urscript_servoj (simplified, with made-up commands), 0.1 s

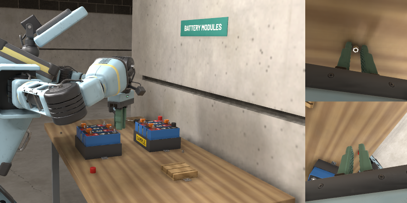R joints 116 81 -71 126 101 -105 93, 370 -385 197, 0 0 -100, -73 -68 0, 13. L joints 113 42 -99 72 -89 77 -158, 604 331 13, -1 0 -100, -14 -99 1, 20. Torso joints 402. Base. Camera -38 -1511 495, 42 89 -17, 91 -42 3
right: servoj([2.0254, 1.4166, -1.2352, 2.1935, 1.7590, -1.8325, 1.6267])
right: rq_move(225)
left: servoj([1.9702, 0.7385, -1.7357, 1.2543, -1.5496, 1.3523, -2.7651])
left: rq_move(209)
set_torso([0.402])
set_base([0.000, 0.000, 0.0000])

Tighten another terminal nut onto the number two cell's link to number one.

left: servoj([1.9705, 0.7374, -1.7366, 1.2549, -1.5522, 1.3540, -2.7634])
left: rq_move(254)
set_base([0.000, 0.000, 0.0001])
